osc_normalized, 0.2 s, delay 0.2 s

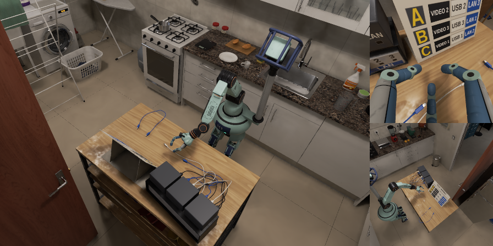R 612 -63 154, 66 -41 -63, -70 -64 -32, 45, tips 0 -31 146, 26 16 146, -26 16 146. Base. Camera 1480 641 1574, -56 -41 -72, -64 77 6

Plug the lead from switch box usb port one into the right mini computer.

[-0.039, -0.089, -0.066, -0.012, 0.047, -0.215, 0.36, 0.000, 0.000, 0.000, 0.000, 0.000, 0.000, 0.000, 0.000, 0.000, 0.000, 0.000, 0.000]
